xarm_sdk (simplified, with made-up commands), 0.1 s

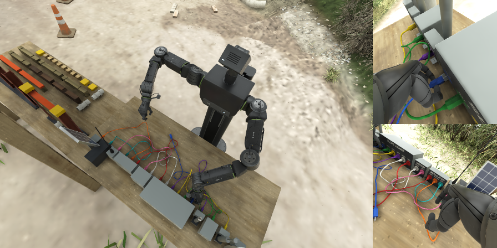R 392 -346 173, -3 26 -97, 100 9 0, 15, tips 14 20 90, 14 59 92, 6 37 62, -8 34 55, -18 33 50. L 631 177 33, 29 -36 -89, 0 -93 38, 3, tips 16 -28 90, 16 -48 91, 6 -38 52, -9 -36 47, -18 -35 42. Base. Camera 848 160 1182, -48 -23 -85, -56 82 9
right.set_servo_cartesian([392.2, -346.0, 172.7, -179.8, -15.2, 94.9])
right.set_gripper_position(161)
right.move_thumb(14.2, 19.9, 90.1)
right.move_index(14.2, 59.0, 91.5)
right.move_middle(5.5, 36.5, 62.0)
right.move_ring(-8.0, 34.1, 55.1)
right.move_little(-18.0, 33.1, 50.2)
left.set_servo_cartesian([631.1, 177.4, 33.3, 157.1, -15.8, 6.3])
left.set_gripper_position(33)
left.move_thumb(15.5, -27.6, 89.6)
left.move_index(15.8, -48.5, 90.9)
left.move_middle(5.7, -38.0, 52.2)
left.move_ring(-8.8, -35.8, 46.5)
left.move_little(-18.4, -35.3, 42.4)
base.move(0.0, 0.0, 0.0)

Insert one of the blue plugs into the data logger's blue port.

right.set_servo_cartesian([392.5, -346.1, 172.6, -179.8, -15.2, 94.9])
right.move_thumb(14.4, 19.3, 90.9)
right.move_middle(5.5, 36.5, 62.1)
right.move_ring(-8.0, 34.1, 55.2)
right.move_little(-17.8, 33.1, 50.3)
left.set_servo_cartesian([636.2, 176.5, 33.7, 157.1, -15.8, 6.3])
left.set_gripper_position(0)
left.move_thumb(18.8, -48.7, 76.6)
left.move_index(19.9, -27.5, 74.9)
left.move_middle(5.7, -38.1, 52.1)
left.move_ring(-9.0, -36.0, 46.3)
left.move_little(-18.1, -35.2, 42.4)
base.move(0.2, 0.0, 0.0)
